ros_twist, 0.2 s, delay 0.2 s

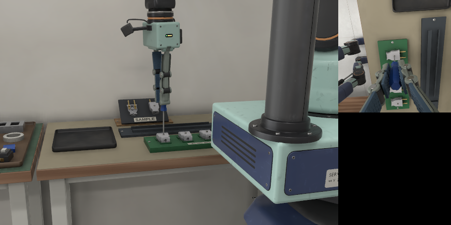R 420 175 985, 2 -3 -100, 98 18 1, 17. Base. Camera -486 393 1179, 94 -24 -25, -25 -97 1

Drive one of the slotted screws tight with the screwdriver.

twist: {linear: {x: 0.007, y: 0.000, z: -0.003}, angular: {x: 0.00, y: 0.00, z: -1.64}}
gripper: {position: 0.000}
cmd_vel: {linear: {x: 0.000, y: 0.000}, angular: {z: 0.00}}
